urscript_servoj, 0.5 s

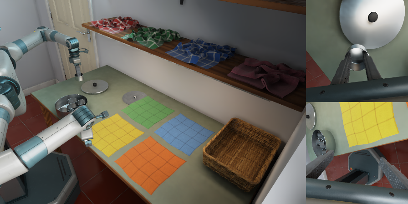R joints 92 104 -83 120 -52 81 -152, 359 -444 948, 11 60 -79, -16 -78 -61, 128. L joints 94 53 -90 124 93 -91 67, 500 253 869, 1 0 -100, -7 -100 0, 32. Torso joints 588. Base. Camera 229 -1222 1647, 44 68 -58, 85 -52 4
servoj([1.6093, 1.8083, -1.4476, 2.0985, -0.9160, 1.4095, -2.6581]) # right
rq_move(0) # right
servoj([1.6369, 0.9189, -1.5785, 2.1555, 1.6215, -1.5849, 1.1667]) # left
rq_move(191) # left
set_torso([0.588])
set_base([0.000, 0.000, 0.0000])

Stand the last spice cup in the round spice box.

servoj([1.6062, 1.8099, -1.4549, 2.0997, -0.9192, 1.4018, -2.6642]) # right
servoj([1.6686, 0.7528, -1.5567, 2.3105, 1.6761, -1.5805, 1.4882]) # left
rq_move(175) # left
set_torso([0.591])
set_base([0.000, 0.000, 0.0001])
